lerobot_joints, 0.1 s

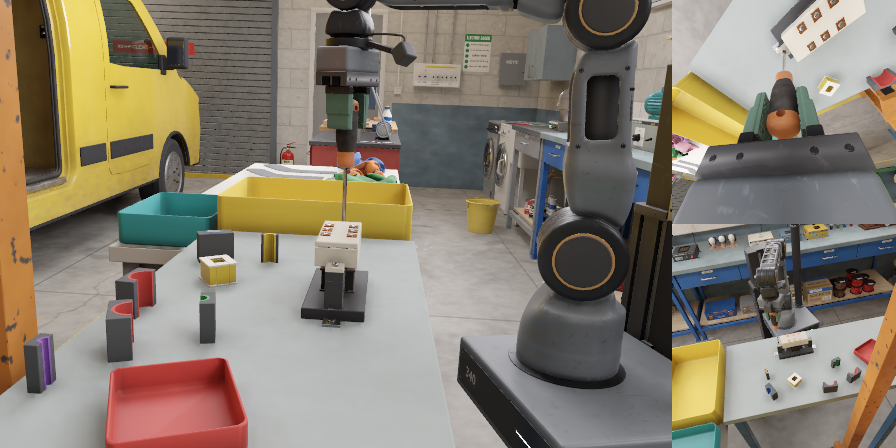R joints 28 -5 95 0 90 -166, 364 -161 251, -1 0 -100, 67 74 -1, 31. Torso joints 375. Base. Camera 535 723 298, -17 -96 -22, -98 17 4
{"j1.pos": 27.8, "j2.pos": -5.0, "j3.pos": 95.2, "j4.pos": -0.1, "j5.pos": 90.5, "j6.pos": -166.0, "grip.pos": 33, "t1.pos": 374.6, "forward.pos": 0.0, "left.pos": 0.0, "turn_left.pos": 0.0}

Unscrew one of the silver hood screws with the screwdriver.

{"j1.pos": 27.9, "j2.pos": -4.8, "j3.pos": 93.6, "j4.pos": 0.0, "j5.pos": 91.8, "j6.pos": -156.5, "grip.pos": 0, "t1.pos": 374.7, "forward.pos": 0.0, "left.pos": 0.0, "turn_left.pos": 0.0}
